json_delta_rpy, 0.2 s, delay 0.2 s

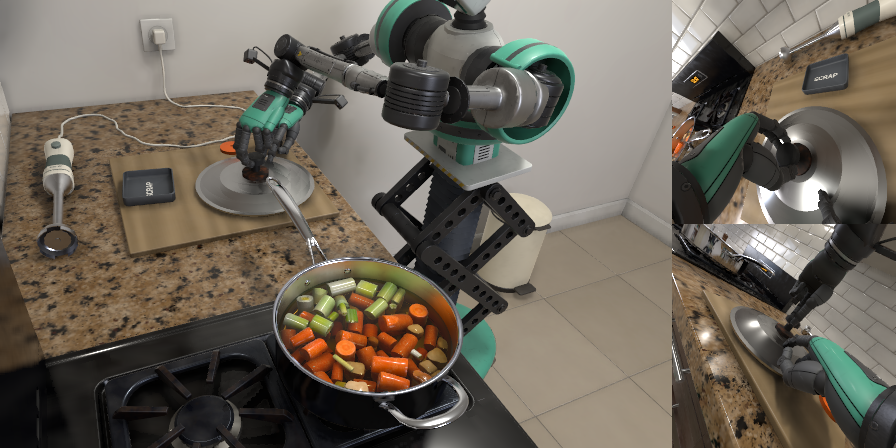R 428 -114 926, 35 30 -89, 68 57 46, 0, tips 33 79 94, 29 110 121, 5 40 64, -10 37 58, -22 38 54. L 510 -21 995, 0 -1 -100, -86 -51 1, 31, tips 15 -23 124, 23 -70 125, 5 -70 124, -10 -43 56, -22 -42 51. Base. Camera 800 932 1521, -38 -73 -57, -91 42 7

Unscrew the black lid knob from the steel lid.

{"left": {"position": {"x": 0.2, "y": 0.1, "z": 0.8}, "rotation": {"roll": 0.3, "pitch": -0.2, "yaw": 23.6}, "grip": 0.17, "thumb": {"thumb_x": 0.1, "thumb_y": 1.1, "thumb_z": 1.0}, "index": {"index_x": -0.1, "index_y": -0.9, "index_z": 0.0}}}
